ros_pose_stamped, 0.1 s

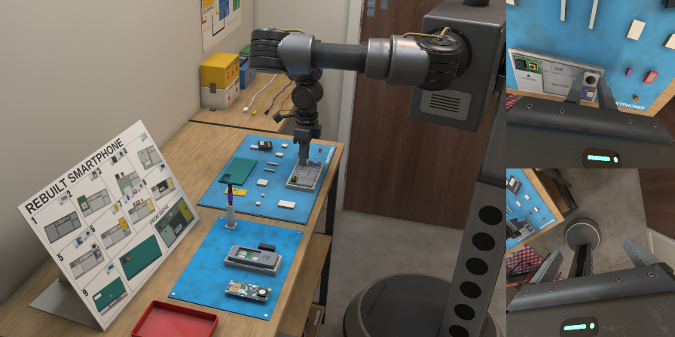R 376 -204 1234, 0 0 -100, 0 -100 0, 110. L 421 183 858, 0 0 -100, 25 -97 0, 26. Camera -197 1481 1644, 45 -74 -50, -85 -53 0
right_pose: {position: {x: 0.3756, y: -0.2042, z: 1.2343}, orientation: {x: 1.000, y: 0.000, z: 0.000, w: 0.000}}
right_gripper: {position: 0.1100}
left_pose: {position: {x: 0.4208, y: 0.1831, z: 0.8578}, orientation: {x: 0.992, y: 0.124, z: 0.000, w: 0.000}}
left_gripper: {position: 0.0261}

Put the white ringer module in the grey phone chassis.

right_pose: {position: {x: 0.3755, y: -0.2039, z: 1.2344}, orientation: {x: 1.000, y: 0.000, z: 0.000, w: 0.000}}
left_pose: {position: {x: 0.4208, y: 0.1831, z: 0.8551}, orientation: {x: 0.992, y: 0.124, z: 0.001, w: 0.001}}
left_gripper: {position: 0.0222}
